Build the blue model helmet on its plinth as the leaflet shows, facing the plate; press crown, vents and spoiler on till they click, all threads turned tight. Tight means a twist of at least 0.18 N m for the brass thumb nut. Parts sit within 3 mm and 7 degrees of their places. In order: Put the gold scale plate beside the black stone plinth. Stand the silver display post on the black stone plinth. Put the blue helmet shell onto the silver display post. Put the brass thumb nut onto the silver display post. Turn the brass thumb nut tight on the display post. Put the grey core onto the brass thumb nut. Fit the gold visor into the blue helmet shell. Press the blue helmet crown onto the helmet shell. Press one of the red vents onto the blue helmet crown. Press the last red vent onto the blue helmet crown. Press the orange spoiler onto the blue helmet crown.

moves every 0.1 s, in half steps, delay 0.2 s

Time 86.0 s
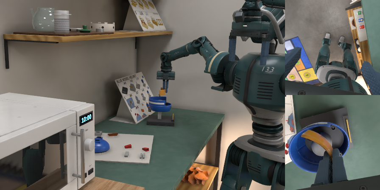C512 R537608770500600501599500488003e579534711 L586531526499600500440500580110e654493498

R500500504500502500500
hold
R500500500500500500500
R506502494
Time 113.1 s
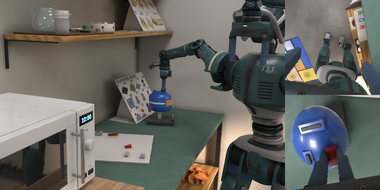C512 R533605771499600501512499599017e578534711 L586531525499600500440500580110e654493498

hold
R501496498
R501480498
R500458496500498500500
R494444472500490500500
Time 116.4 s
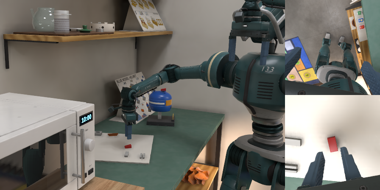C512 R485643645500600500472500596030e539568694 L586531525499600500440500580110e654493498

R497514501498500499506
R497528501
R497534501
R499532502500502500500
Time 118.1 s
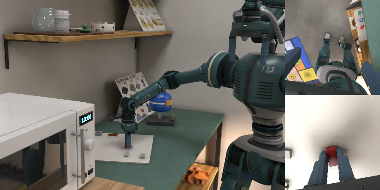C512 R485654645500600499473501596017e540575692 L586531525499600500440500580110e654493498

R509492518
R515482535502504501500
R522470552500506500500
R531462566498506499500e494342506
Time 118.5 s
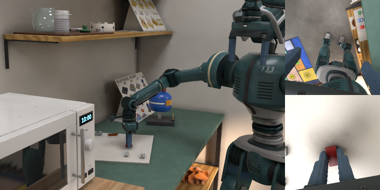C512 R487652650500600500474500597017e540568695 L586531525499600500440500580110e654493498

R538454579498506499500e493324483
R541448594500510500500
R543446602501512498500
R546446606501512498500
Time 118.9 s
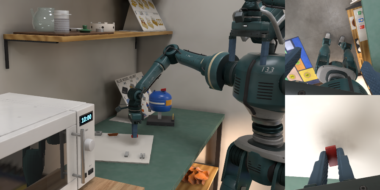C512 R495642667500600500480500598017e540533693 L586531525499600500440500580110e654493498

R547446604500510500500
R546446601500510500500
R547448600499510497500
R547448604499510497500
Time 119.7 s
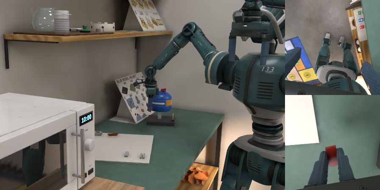C512 R515618714500600500496500600017e567511698 L586531525499600500440500580110e654493498

R546448601501512498500
R546448601501510498500
R542450597500510500500
R539454589502510501500
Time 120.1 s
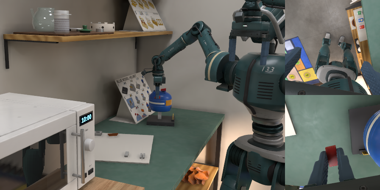C512 R525606737500600500505500600017e577511701 L586531525499600500440500580110e654493498

R530464568503506499500
R520474547501504498500
R511488526
hold
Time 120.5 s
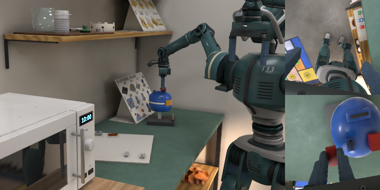C512 R532598752500600500511500599017e580514703 L586531525499600500440500580110e654493498

hold
hold
R498506517500502500500
R498514533
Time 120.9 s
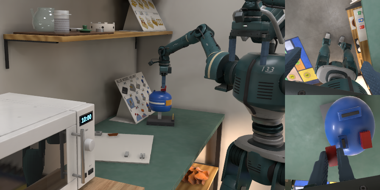C512 R532598753501600501511499599017e580514703 L586531525499600500440500580110e654493498

R497522530
R499522520
R500518509
R501514503
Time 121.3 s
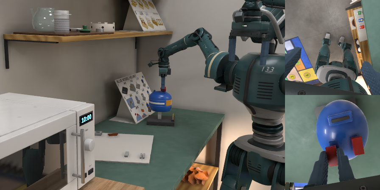C512 R532602759501600500512500599017e577520706 L586531526499600500440500580110e654493498

R500516500
R498516499
R500510500
hold
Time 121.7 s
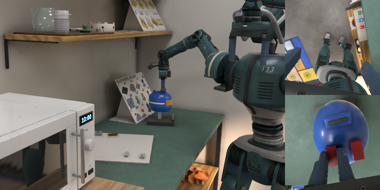C512 R532605760501600501512499599017e577522706 L586531525499600500440500580110e654493498

R500506500
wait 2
R500510500
R500512500
R498516499500500500500
R497522501
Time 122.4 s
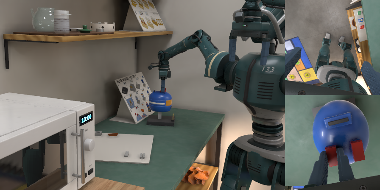C512 R532605760501600501512499599017e577522707 L586531525499600500440499580110e654493498

R499524502
R497526501
R497526501
hold
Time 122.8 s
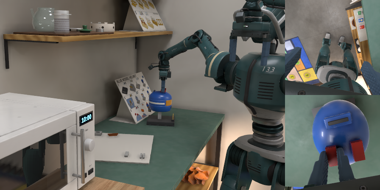C512 R532605760500600501512499599017e577522707 L586531525499600500440499580110e654493498

R497518501
R497510501
R497504501
R500496500
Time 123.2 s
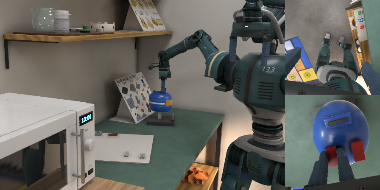C512 R532605760500600501512499599017e577522707 L586531525499600500440499580110e654493498

R500492500
R500488500
hold
hold
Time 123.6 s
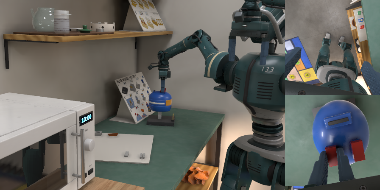C512 R532604760501600501512499599017e577521706 L586531526499600500440500580110e654493498

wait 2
R501500498
R501504498
R500506500
R500506500
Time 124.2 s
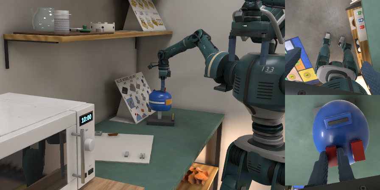C512 R532604760501600501512499599017e577521706 L586531526499600500440500580110e654493498

hold
hold
hold
R500500500500500500521
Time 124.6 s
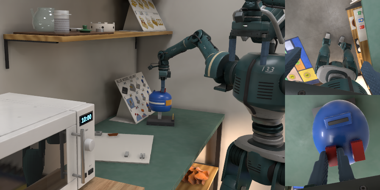C512 R532605760500600501512499599017e577522706 L586531525499600500440500580110e654493498

hold
hold
R500496500
R500478500
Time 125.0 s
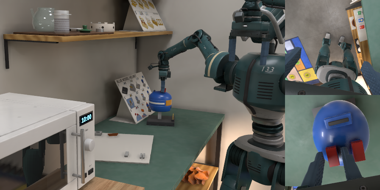C512 R532605760500600501512499599038e577522706 L586531525499600500440500580110e654493498

R498458499
R491436491500494500500
R480428478500482500500
R455468453498462499500
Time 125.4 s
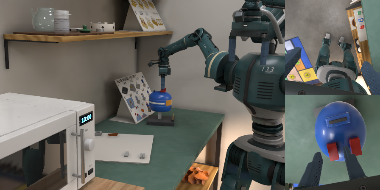C512 R531596759500600501510499599038e578518705 L586531526499600500440500580110e654493498

R430520431498446499500e486502497
R419550423500438500500
R420556424499438502500
R423556423497438501500
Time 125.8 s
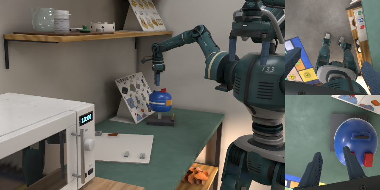C512 R518597745501600501473499596038e575516703 L586531525499600500440500580110e654493498

R422556425500438500500
R422556425500440500500
R422556425499440502500
R424556426499440502500
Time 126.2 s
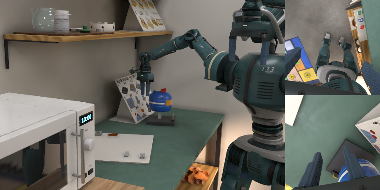C512 R500609728501600500431500573038e564523704 L586531525499600500440500580110e654493498

R423556423500440500500
R422556425500440500500
R422558425499438502500
R422558425499438502500
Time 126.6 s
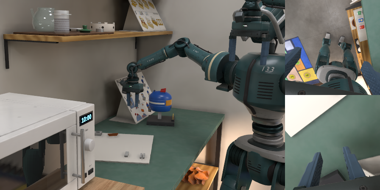C512 R483622711501600500406501533038e551536702 L586531525499600500440500580110e654493498

R426556427500442500500
R434558433500448500500
R445560446499456502500
R465552468499474502500
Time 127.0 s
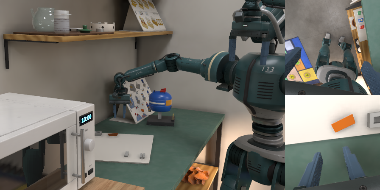C512 R467635695501600500401501488038e538558695 L586531525499600500440500580110e654493498

R485540485501488503500
R496520498
hold
R500500500
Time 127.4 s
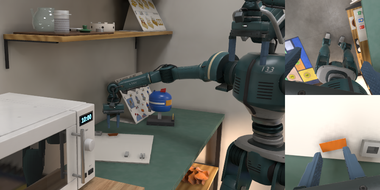C512 R462644690500600500403500475038e534567689 L586531525499600500440500580110e654493498

hold
R500500500500500500534
R498506499
R497512501
R497516501
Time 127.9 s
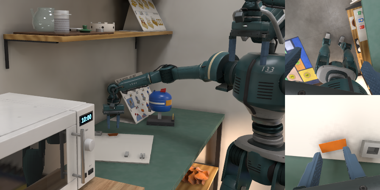C512 R462644690499600500403499475048e534567689 L586531525499600500440500580110e654493498

R497518501
R497524501
R498528499
R498528499
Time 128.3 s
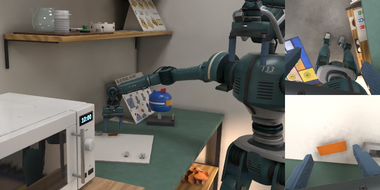C512 R461648690499600500403499475072e533570687 L586531525499600500440500580110e654493498

R500524500
R500512500
hold
R500500500
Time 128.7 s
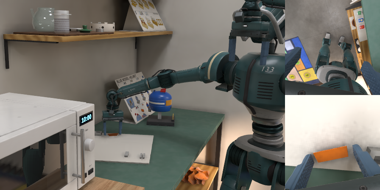C512 R461653690499600500403499475072e532573685 L586531525499600500440500580110e654493498

hold
R500502500499500497460
R500504500499500497460
R501504498500500500460
R502502501502500501460
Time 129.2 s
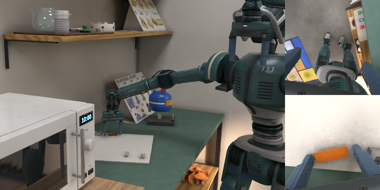C512 R461654690500600500403500475063e531574684 L586531525499600500440500580110e654493498

R502500501500500500460
R502502501500500500490
R501500503500502500490
R509490514500510500490
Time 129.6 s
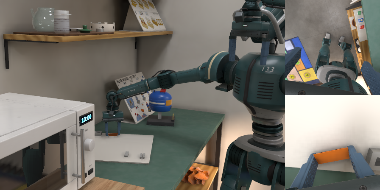C512 R461654690500600500403500475055e532573684 L586531525499600500440500580110e654493498

R521478529500520500500
R536464548500534500500
R547454561500546500500
R555444572500552500500
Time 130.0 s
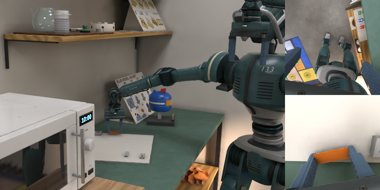C512 R466649697500600500400500491055e536567691 L586531525499600500440500580110e654493498

R561438577500558500500
R561438577500560500500e532406521
R562440580498558499500e535424516
R562440580498558499500
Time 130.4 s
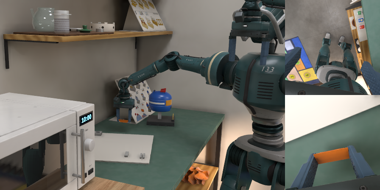C512 R479637714500600501406500534055e543545698 L586531525499600500440500580110e654493498

R562440580500560500500
R562440580501558498500
R562438580501558498500
R562440580500558500500
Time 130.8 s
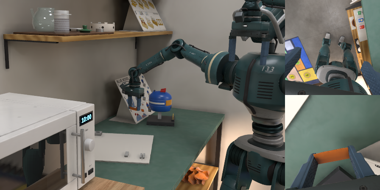C512 R493623732500600500431500573055e551532701 L586531525499600500440500580110e654492498

R562442580500558500500
R562440580499560497500
R562440580501558498500
R557446576500554500500
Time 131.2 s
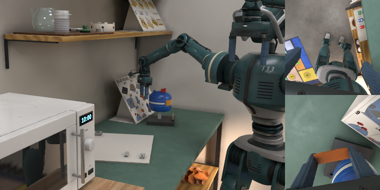C512 R507610750500600500471500596055e557526702 L586531525499600500440500580110e654492498

R549454565500548500500
R536466546501534498500
R524478531501522498500
R512490515
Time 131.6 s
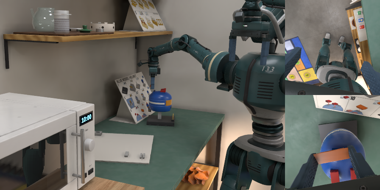C512 R518599765500600500506500600055e559528704 L586531526499600500440500580110e654492498

hold
R500500500500500500500
hold
R498502499
R497514501501500503500
R497526501501500507500
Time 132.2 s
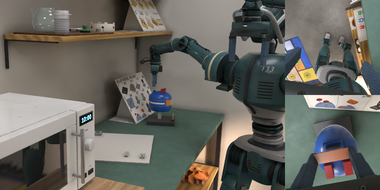C512 R519598767500600500511500599055e559530704 L586531525499600500440500580110e654492498

R499526502
R501518503
R500514500
R500514500
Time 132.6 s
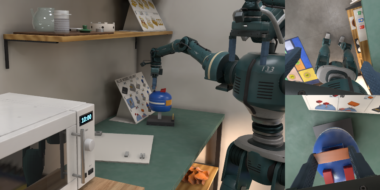C512 R519603767497600500511500599055e560531705 L586531525499600500440500580110e654492498

R500514500
R500512500
R500508500
hold
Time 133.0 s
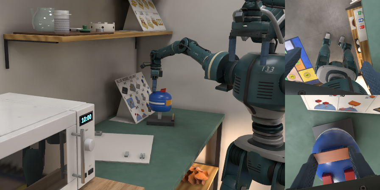C512 R519605767497600501511500599055e560532705 L586531525499600500440500580110e654492498

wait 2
R500508500
R498512499
R498516499500498500500
R500520500
R500524500
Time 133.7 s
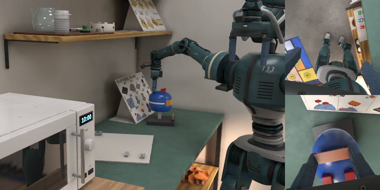C512 R519606767497600501511499599055e560532705 L586531525499600500440499580110e654492498

R499526497
hold
hold
R500516500
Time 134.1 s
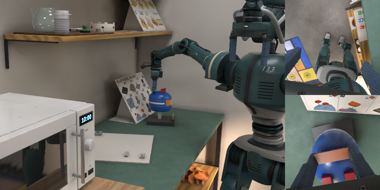C512 R519606767496600501511499599055e560533706 L586531525499600500440499580110e654492498

R500510500
R500502500
R500494500
R500490500
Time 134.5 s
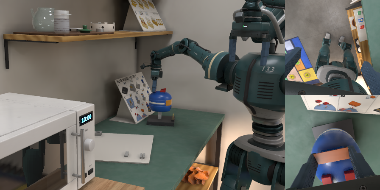C512 R519606767497600501511500599055e560532705 L586531525499600500440500580110e654493498

R502488501
R502488501
hold
hold
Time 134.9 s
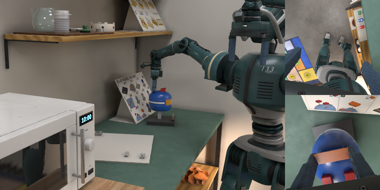C512 R519605767497600501511500599055e561531705 L586531526499600500440500580110e654492498

hold
R501500498
R501504498
R500506500
R500506500
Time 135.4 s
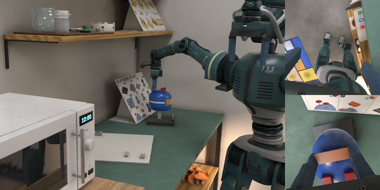C512 R519605767497600501511500599055e561531705 L586531526499600500440500580110e654492498

hold
R501498498
hold
hold
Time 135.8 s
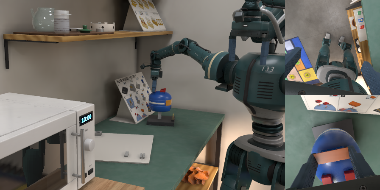C512 R519606767497600501511500599055e560532705 L586531525499600500440500580110e654492498

R500500500500500500515
R500498500
hold
R500496500
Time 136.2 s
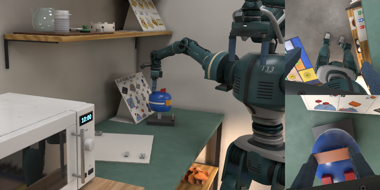C512 R519606767497600501511499599062e560532705 L586531525499600500440500580110e654492498

R500478500
R501458498
R504452497
R509456491
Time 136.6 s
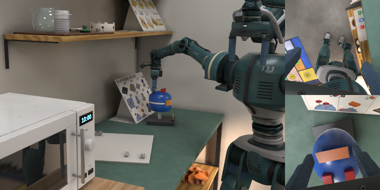C512 R519602767497600501511499599070e561529705 L586531526499600500440500580110e654492498

R520476470
R529494445
R534502432
R538502423
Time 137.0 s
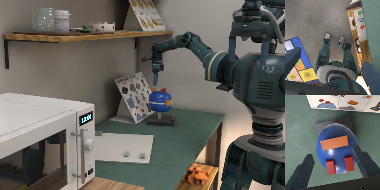C512 R522595762497600501511499599070e567517702 L586531526499600500440500580110e654492498

R545504411
R540504420
R529504441
R516504465
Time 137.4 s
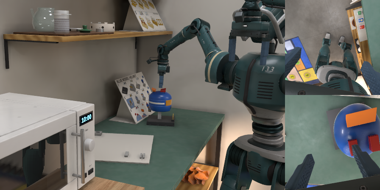C512 R531596744496600501511499599070e576502693 L586531525499600500440500580110e654492498

R506502489
hold
hold
R499498497
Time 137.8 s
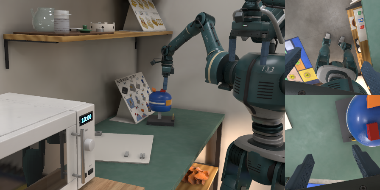C512 R534596738496600501511499599070e578499691 L586531525499600500440500580110e654492498

R485492490
R466484482
R449476473501500498500
R438470467
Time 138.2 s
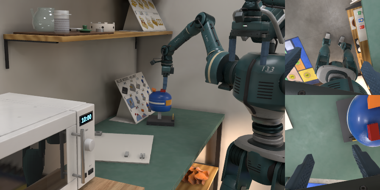C512 R532595737496600500511500599070e576499690 L586531525499600500440500580110e654492498

R447474472
R465484481
R482492491
hold
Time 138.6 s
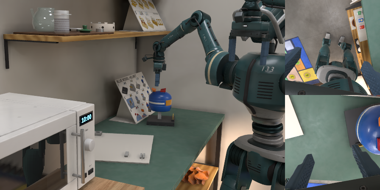C512 R520589731497600501511499599070e571497687 L586531525499600500440500580110e654492498

hold
hold
hold
hold
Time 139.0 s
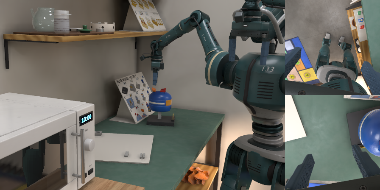C512 R519588730497600501511499599070e570497686 L586531525499600500440500580110e654492498

hold
hold
hold
hold
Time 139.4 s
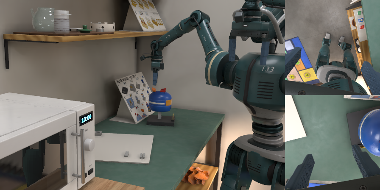C512 R519588730497600501511499599070e570497686 L586531525499600500440500580110e654492498

hold
hold
hold
hold
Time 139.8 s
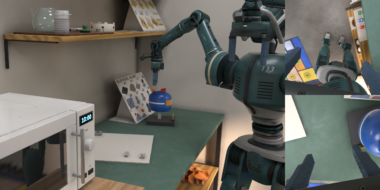C512 R519588730497600501511499599070e570497686 L586531525499600500440500580110e654492498

done
